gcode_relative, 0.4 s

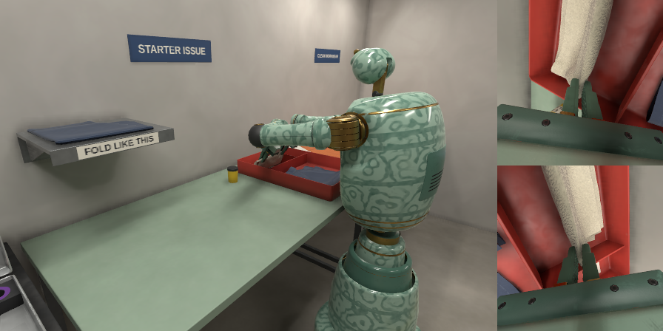R 644 -105 95, 50 6 -87, 86 8 50, 8. L 623 72 94, 49 4 -87, -86 -9 -50, 7. Base. Camera -399 1091 554, 70 -64 -32, -67 -74 -1

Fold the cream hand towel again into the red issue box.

T1 G91 G1 X-14.4 Y-1.2 Z-22.0 A-0.5 B3.5 C0.1 S5.5
T2 G91 G1 X-14.1 Y-1.7 Z-22.6 A-0.4 B3.3 C0.3 S4.1
